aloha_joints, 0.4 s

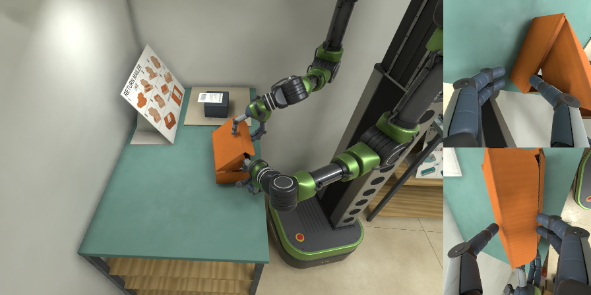R joints -44 -6 115 -48 -65 -128, 479 -2 1004, 40 -4 -91, -91 9 -40, 62, tips 0 -40 146, 12 40 147, -12 40 147. L joints 14 1 90 72 -90 92, 494 140 923, 11 -52 -85, 22 -82 53, 40, tips 0 29 145, 12 -28 146, -12 -28 147. Torso joints 739. Base. Camera 673 651 1646, -11 -68 -73, -98 18 -2
[0.245, 0.012, 1.574, 1.261, -1.576, 1.611, 0.32, 0.000, 0.029, 0.145, 0.012, -0.028, 0.146, -0.012, -0.028, 0.147, -0.761, -0.097, 1.998, -0.838, -1.142, -2.240, 0.49, 0.000, -0.040, 0.146, 0.012, 0.040, 0.147, -0.012, 0.040, 0.147, 0.739, 0.000, 0.000, 0.000]

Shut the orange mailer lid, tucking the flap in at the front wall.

[0.236, 0.014, 1.565, 1.243, -1.567, 1.614, 0.20, 0.000, 0.024, 0.145, 0.012, -0.028, 0.146, -0.012, -0.028, 0.147, -0.693, -0.043, 1.901, -0.766, -1.101, -2.276, 0.49, 0.000, -0.040, 0.146, 0.012, 0.039, 0.147, -0.012, 0.039, 0.147, 0.738, 0.000, 0.000, 0.000]
